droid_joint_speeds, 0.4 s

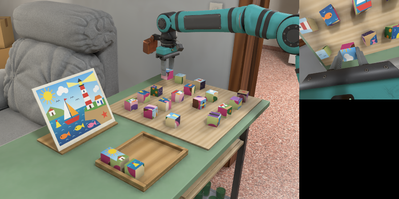R joints 7 23 76 0 81 -1, 882 -100 96, 0 0 -100, 9 100 0, 39. Camera 114 1014 577, 56 -72 -42, -79 -62 1

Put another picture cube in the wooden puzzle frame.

[-0.32, -0.19, 0.25, 0.01, -0.06, 1.02, 0.70]
